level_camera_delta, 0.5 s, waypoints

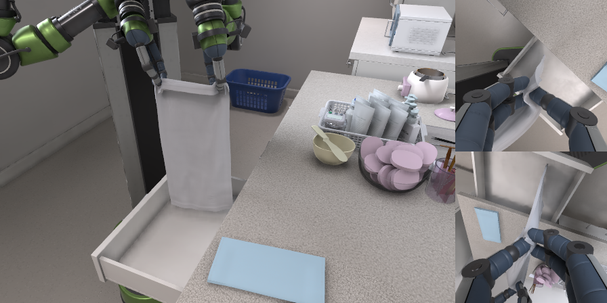R -172 299 775, 34 92 -20, 3 20 98, 0, tips 0 -9 145, 12 4 146, -12 5 147. L -21 292 725, 9 97 22, 25 19 -95, 0, tips 0 6 144, 12 -10 147, -12 -8 147. Camera 1375, 0 55 83, 100 0 0

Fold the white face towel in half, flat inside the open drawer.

R500500500500500500500t500529482i500478488m500476486 L501500499500500500500t500473482i500524488m500524487
